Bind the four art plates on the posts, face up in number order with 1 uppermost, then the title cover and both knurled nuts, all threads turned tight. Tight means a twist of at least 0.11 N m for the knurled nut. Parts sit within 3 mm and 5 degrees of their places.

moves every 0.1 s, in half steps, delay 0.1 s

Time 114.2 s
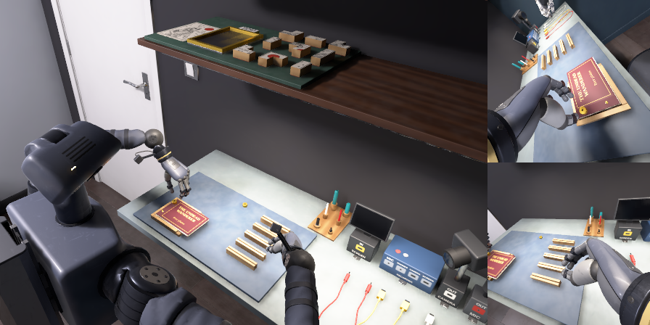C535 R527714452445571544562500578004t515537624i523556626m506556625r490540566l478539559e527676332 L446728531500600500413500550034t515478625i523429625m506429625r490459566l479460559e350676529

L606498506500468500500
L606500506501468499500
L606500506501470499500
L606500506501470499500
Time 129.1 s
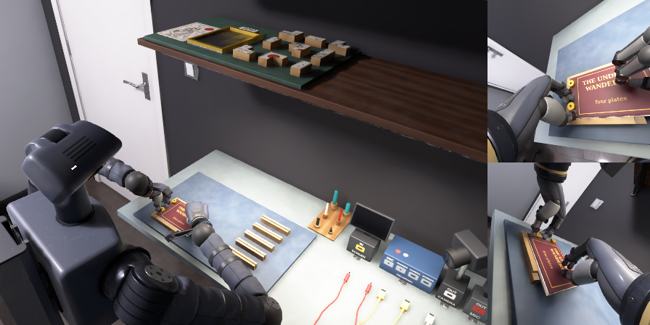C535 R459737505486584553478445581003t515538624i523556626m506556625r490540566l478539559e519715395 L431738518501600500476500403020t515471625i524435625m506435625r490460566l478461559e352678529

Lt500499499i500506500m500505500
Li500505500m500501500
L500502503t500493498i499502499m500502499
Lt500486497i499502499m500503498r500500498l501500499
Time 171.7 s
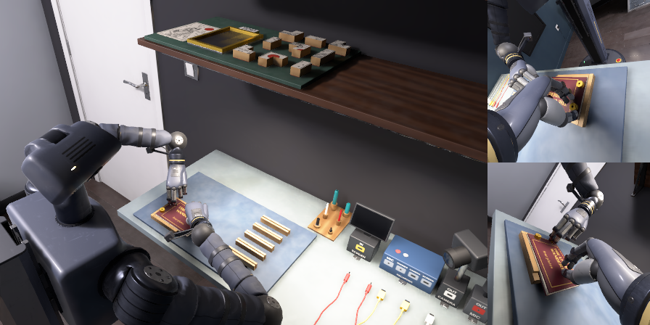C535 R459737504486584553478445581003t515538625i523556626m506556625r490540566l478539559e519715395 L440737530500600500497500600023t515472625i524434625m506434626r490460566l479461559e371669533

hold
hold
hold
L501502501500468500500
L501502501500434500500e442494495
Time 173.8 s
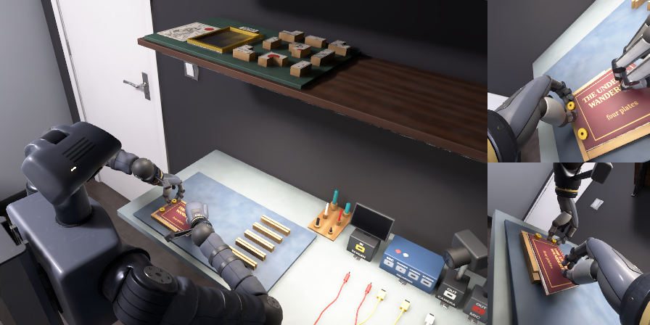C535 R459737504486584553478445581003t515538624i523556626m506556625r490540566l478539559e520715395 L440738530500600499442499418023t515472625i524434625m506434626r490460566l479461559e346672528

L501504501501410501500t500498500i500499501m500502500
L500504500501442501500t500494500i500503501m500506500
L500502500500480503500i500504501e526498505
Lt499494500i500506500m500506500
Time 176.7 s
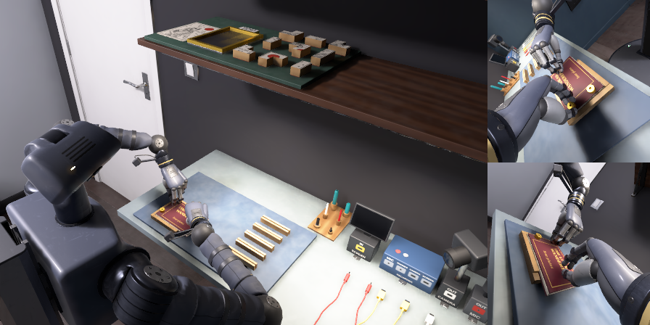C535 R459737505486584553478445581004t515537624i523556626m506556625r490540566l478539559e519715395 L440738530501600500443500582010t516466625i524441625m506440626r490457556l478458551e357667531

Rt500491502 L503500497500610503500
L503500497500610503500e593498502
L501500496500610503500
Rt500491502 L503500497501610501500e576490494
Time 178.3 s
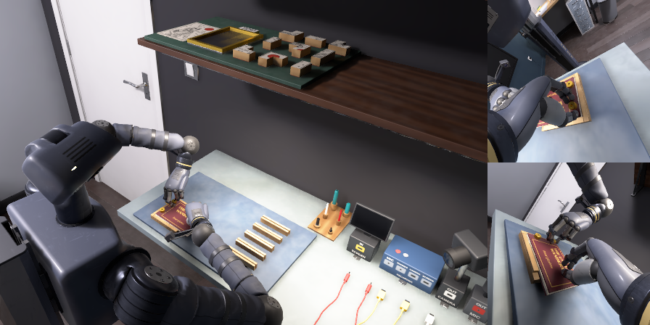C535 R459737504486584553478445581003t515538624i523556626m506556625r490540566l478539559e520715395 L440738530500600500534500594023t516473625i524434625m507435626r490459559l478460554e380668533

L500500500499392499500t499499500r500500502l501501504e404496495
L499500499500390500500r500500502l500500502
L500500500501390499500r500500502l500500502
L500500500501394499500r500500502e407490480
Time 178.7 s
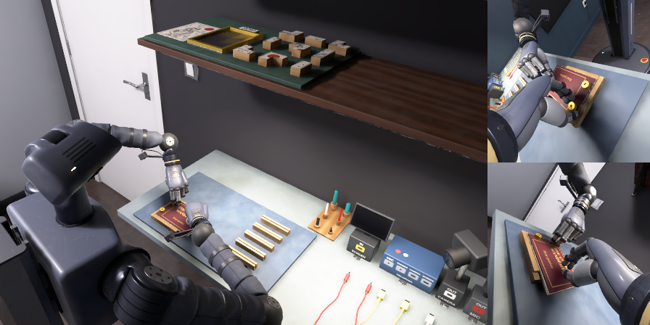C535 R459738505486584553478445581003t515538623i523556626m506556625r490540566l478539559e520715395 L440738530499600500454500589023t515472625i524435625m507435626r490459563l479461558e361668532

Rt499491503e497502497 L500500500501400499500r500500502e425476478
R503508500 L499500499501414499500r500500502
L500500497499430499500
Rt500491502 L501500499499438499500
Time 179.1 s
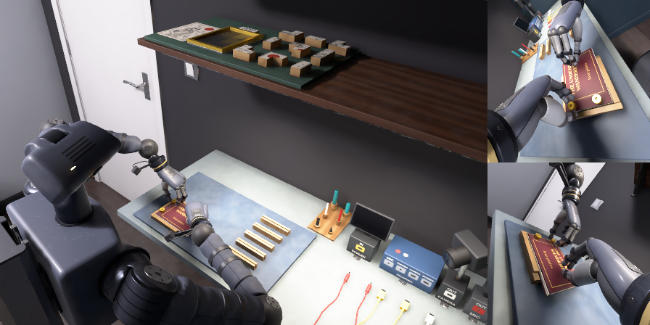C535 R459737504486584553478445581003t515538624i523556626m506556625r490540566l478539559e519715395 L440738530499600501406499534022t515472625i524435625m507435626r490459565l478461560e345664528

L501500499500440500500
Re500502497 L501500499500440500500e484510494
L501500501500440500500e487526496
Re499506499 L500502503500438500500e494532497
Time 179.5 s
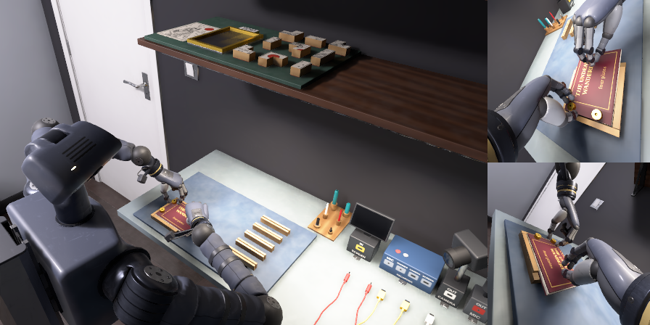C535 R459737504486584553478445581003t515538624i523556626m506556625r490540566l478539559e519715395 L440738529500600500401500490022t515472625i524435625m507435626r490459566l478461560e341664526

Re497502497 L501500501500428500500e506538503
L501500501500416500500e523544508
Rt499491502 L501500501500406500500
L501500501500396500500
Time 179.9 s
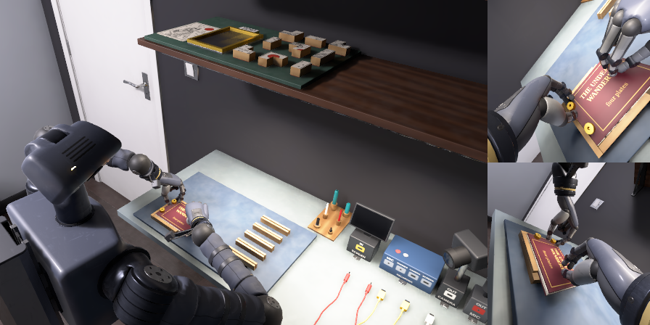C535 R459737505486584553478445581003t515538624i523556626m506556625r490540566l478539559e519715395 L440738529500600499420499440022t515472625i524435625m507435626r490459566l478461560e342672526

L503500503501398501500e592522527
L503502503501410501500e594514522
Rt499491502 L501500501501434501500t500493500i500505500m500506500
hold
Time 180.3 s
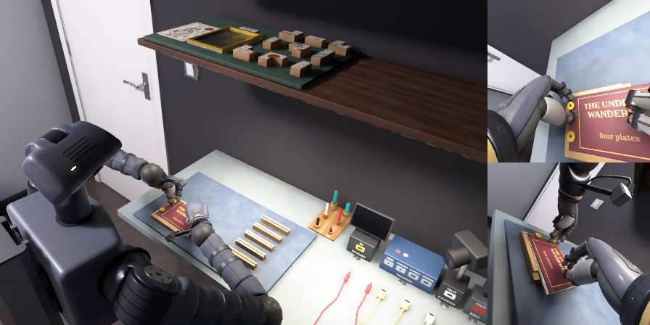C535 R459737505486584553478445581003t515538624i523556626m506556625r490540566l478539559e519715395 L440738530501600500480500402022t515472625i524435625m507435626r490459566l478461560e358677531

L500502500500496503500t500494500i500506500m500506500
L499502501499504501500t500499499i500506499m500501499
Li500506500
L500502500t500494498i499501499m499503498
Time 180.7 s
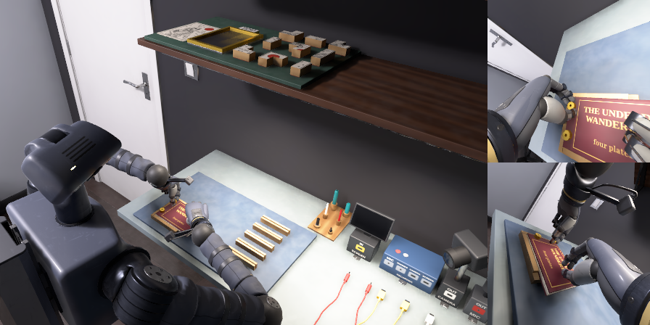C535 R459737505486584553478445581003t515538624i523556626m506556625r490540566l478539559e519715395 L440738530500600500492500400013t515468625i524440626m507439626r490459566l478461560e362678531

Lt500488497i499503498m499506498r500500498l500500498
Lt501486496i499504498m499507498r500500497l501500497
Lt501487497
L500500500500514500500m500506498r500500497l501499497
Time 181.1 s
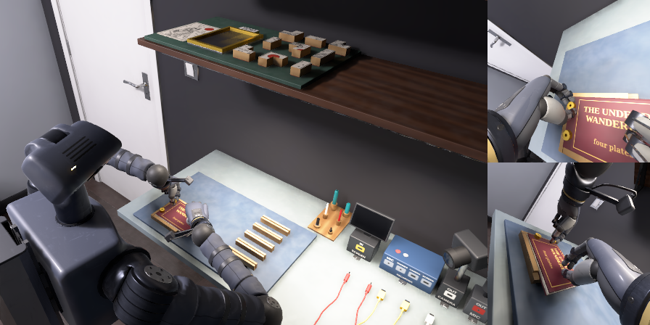C535 R459737505486584553478445581003t515538624i523556626m506556625r490540566l478539559e519715395 L440738530500600500491500400011t515466624i524441625m506439625r490459564l478461558e362678531

L500500500500544500500i499506498r500500497e456482495
Rt498491502 L499502501500572500500l501500498
L499502501500592500500t500487496i498506498m500507497r500500497l500500498
L501500501500602500500t499486495i498507498m500508497l500500498
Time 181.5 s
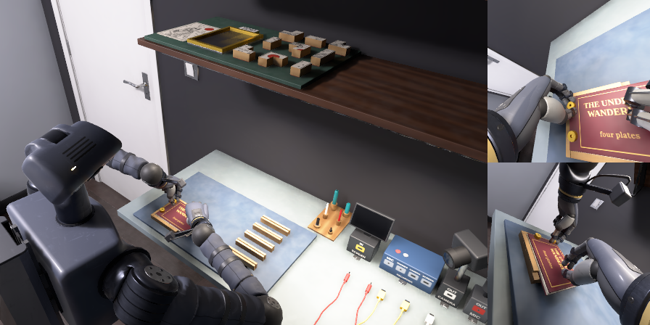C535 R459737504486584553478445581003t515538624i523556626m506556625r490540566l478539559e519715395 L440738530500600500462500408010t516466625i524441625m506440626r490459561l479460555e354675530

L501502501500598500500t499485495r500499497l500500498e435470479
L500502500499590499500l500499498e463456487
Rt499491502e499504499 L501500501499580499500r500499498e480460492
L501500501500570497500
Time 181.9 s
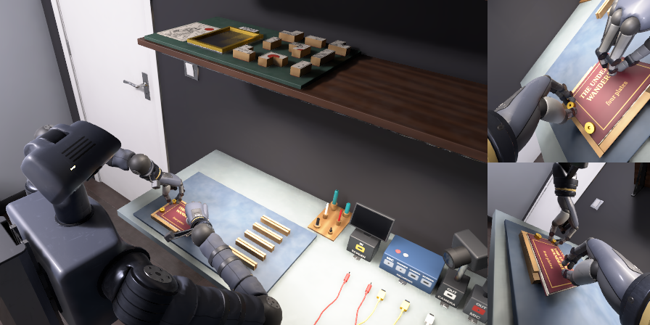C535 R459737505486584553478445581003t515538624i523556626m506556625r490540566l478539559e519715395 L440738529499600500410499456010t516465625i524441625m506440626r490459558l479460552e341669526

Rt499491502 L501500501501564499500
L501502501500564500500t499485495r499499499l500499499
L501502501500564500500
Rt500491502e500502497 L501500501500564500500e527498512
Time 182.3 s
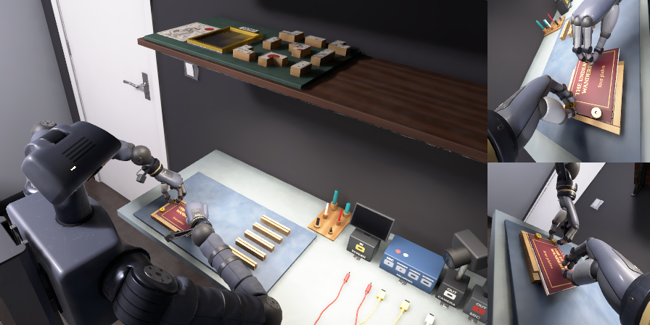C535 R459737504486584553478445581003t515538624i523556626m506556625r490540566l478539559e519715395 L439738530499600500400499504010t516466625i524442625m506440626r490458556l478459551e341666526

L503500500500568500500
L504502501500582500500
L503502500499594501500e569512523
L503500500499604501500
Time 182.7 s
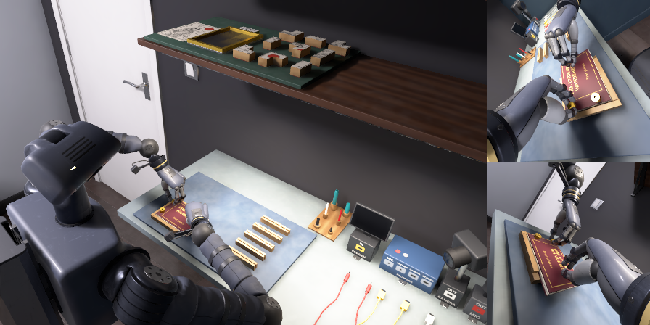C535 R459737504486584553478445581003t515538624i523556626m506556625r490540566l478539559e519715395 L439738530500600501416500554010t516466625i524442625m506440625r490458556l478458551e348667529

L504500498500608500500e597506521
L504502498500610500500
L503500497500610503500t497484495m500506498r500499500
L503500497500610503500e598500503
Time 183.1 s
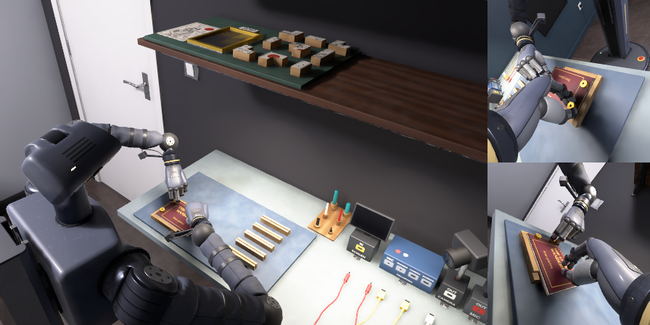C535 R459737505486584553478445581003t515538624i523556626m506556625r490540566l478539559e520715395 L440738530501600500478500598010t517466625i524442625m506441625r490458556l478458551e366668533

L503500497500610503500
L503500497501610501500e576492494
L503502497501608501500
L501500496500598503500
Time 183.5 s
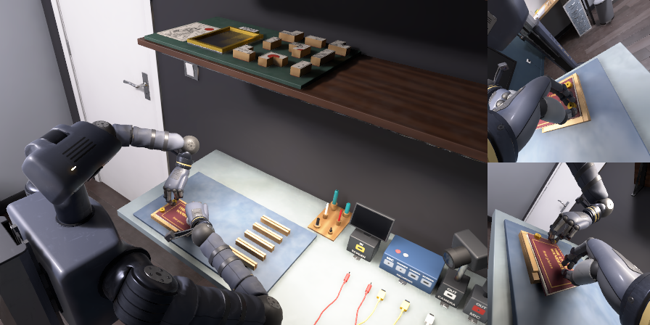C535 R459737505486584553478445581004t515538624i523556626m506556625r490540566l478539559e520715395 L440738530501600500555499583010t516466625i524442625m506441626r490457556l478458551e384668533

L501500496500580503500t497488496i499505498m500505498e537486493
L501500496501550501500t499496499i500502499m500502499
L500500497501518501500t500501500i500499500m500499500
L500502497500476503500t500502500i500498500m500498500
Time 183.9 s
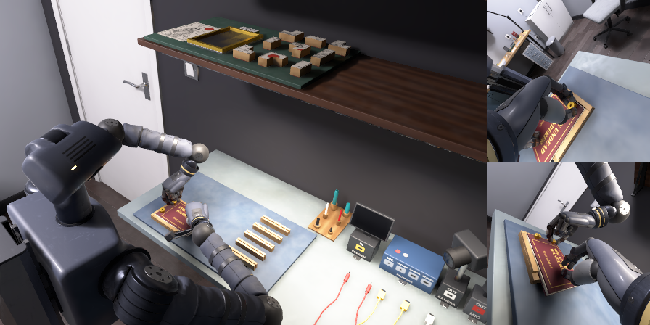C535 R459737505486584553478445581003t515538624i523556626m506556625r490540566l478539559e519715395 L440738530501600500591499541011t516466625i524441625m506440626r490457556l478458551e391665532

L501502499501440501500t499503500i499497500m500496500
L500502500501414501500t499504500i499496500m500495500
L499500501500398500500t499505500i499495500m500495500r500502503l500502504e449508508
L497500503500392500500t499503500r500503504l500501503
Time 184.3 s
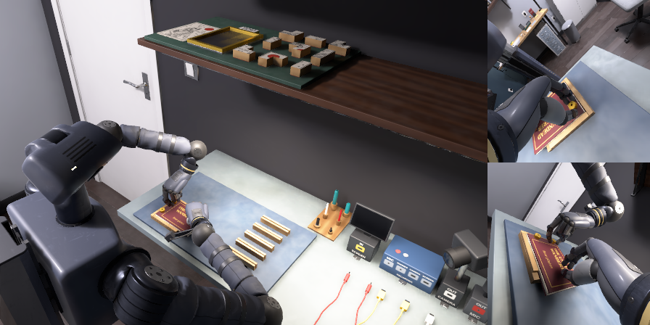C535 R459737505486584553478445581003t515538624i523556626m506556625r490540566l478539559e519715395 L440738530500600500570500571018t516470625i524437626m506437626r490457556l478458551e388668532

L499500501500390500500t499501499r500502507l501502506
Rt499491502 L500500500499390499500i500500499m500500499l501500503e409502501
L499500501499392499500i500501500r500501503l500500503
L499500501500392500500r500500502l500500502
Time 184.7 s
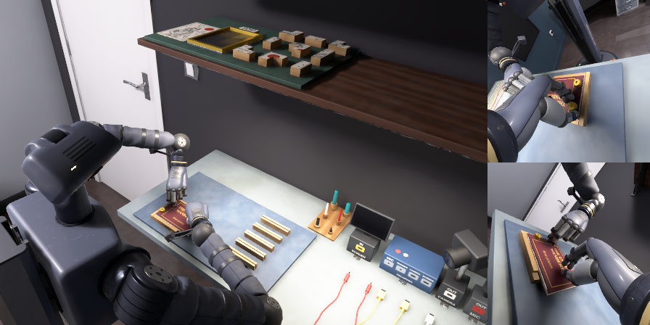C535 R459737505486584553478445581003t515538624i523556626m506556625r490540566l478539559e519715395 L440738530500600500495500600024t515473625i523434625m506434626r490460563l478460556e371669533

L499500501500390500500r500500502e402490483
L499500499501392499500
Re499502499 L499500499501398499500r500500502l501500501e423478478
L499502499501414499500
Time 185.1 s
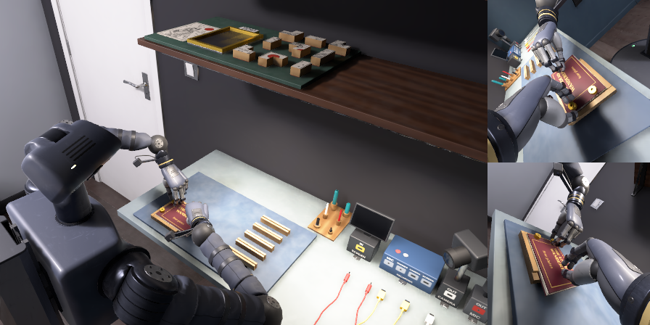C535 R459737505486584553478445581003t515538624i523556626m506556625r490540566l478539559e519715395 L440738530499600500424499565023t515473624i523435626m506434625r490460565l478460558e351667530

L500500500501430499500
L501500499499438499500l500501501
L501500499499440499500
L501500499500440500500
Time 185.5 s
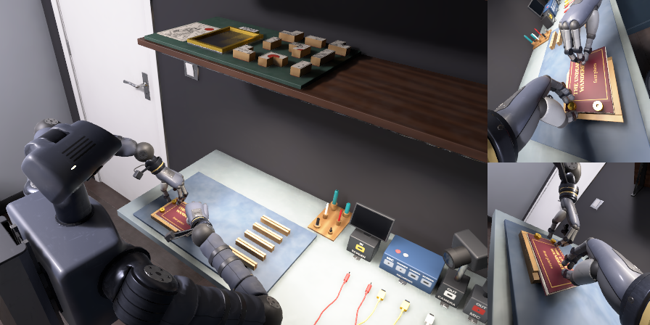C535 R459737505486584553478445581003t515538624i523556626m506556625r490540566l478539559e519715395 L440738530500600500401500513023t515473624i523435626m506434625r490460566l479461559e342664526

L501500499500438500500e489520498
Re499504501 L501502501500438500500e493534496
Re499502501 L500502503500430500500e504538501
L500500503500416500500
